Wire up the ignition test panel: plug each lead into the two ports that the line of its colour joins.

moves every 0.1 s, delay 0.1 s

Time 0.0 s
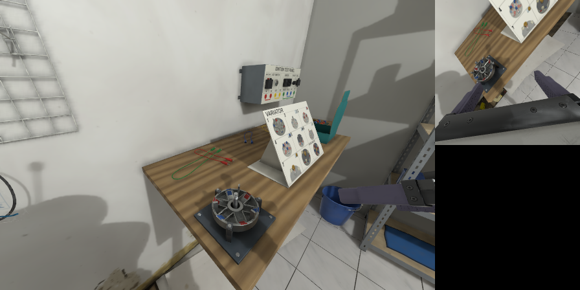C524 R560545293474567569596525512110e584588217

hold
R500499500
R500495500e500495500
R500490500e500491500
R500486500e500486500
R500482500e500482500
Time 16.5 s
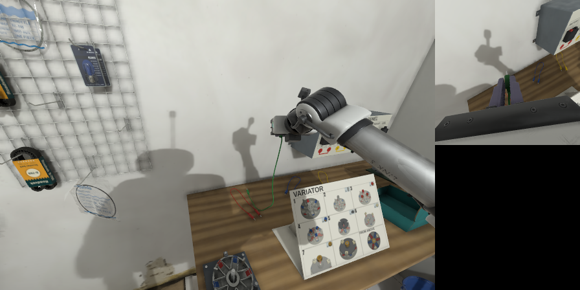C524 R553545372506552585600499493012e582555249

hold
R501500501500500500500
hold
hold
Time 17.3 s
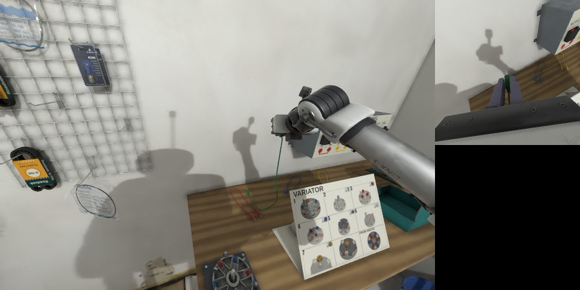C524 R553545371505553585600500494012e582556248

hold
hold
hold
hold
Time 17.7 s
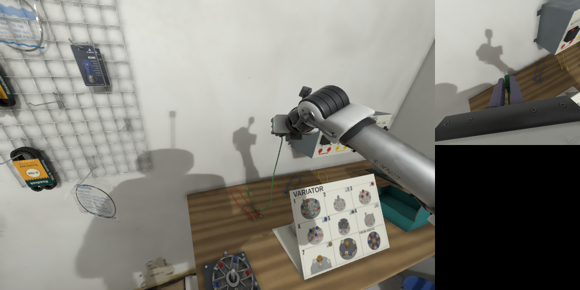C524 R553545371505553585600500493012e582556248

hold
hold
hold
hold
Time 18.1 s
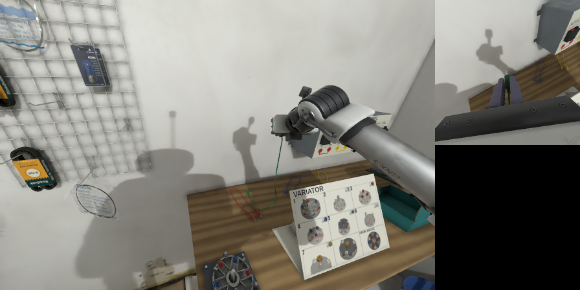C524 R553545371505553585600500493012e582556248

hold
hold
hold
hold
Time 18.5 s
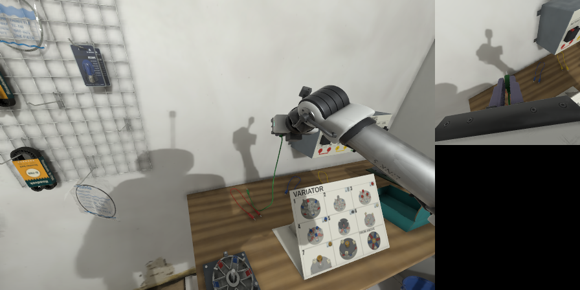C524 R553545371505553585600500493012e582556248

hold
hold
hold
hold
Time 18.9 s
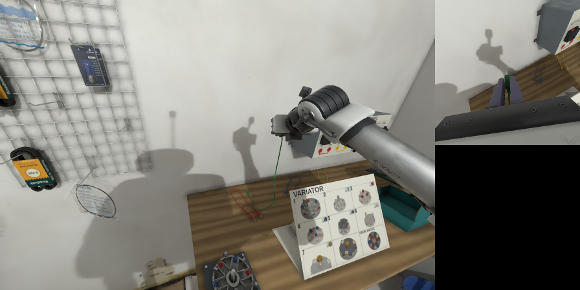C524 R553545371505553585600500493012e582556248

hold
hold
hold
B500499500
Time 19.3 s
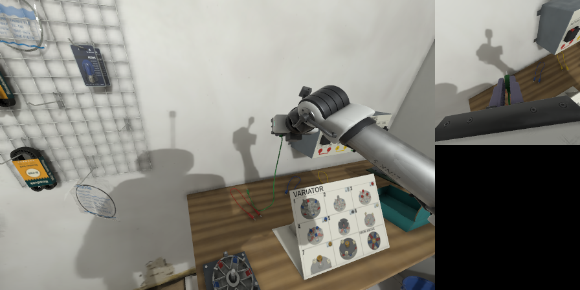C524 R553545371505553585600500493012e582556248

B501496500
B502492500
B503489500
B503486500
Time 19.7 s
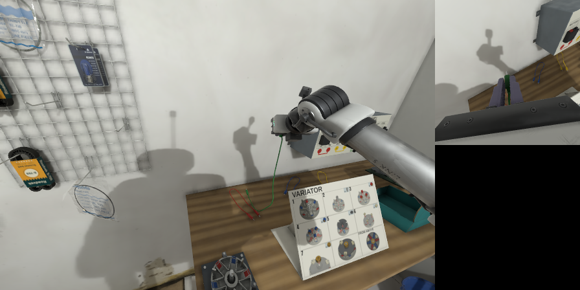C524 R553545371506553585600500493012e581556248

B503484500
B504481500
B505478500
B506475500
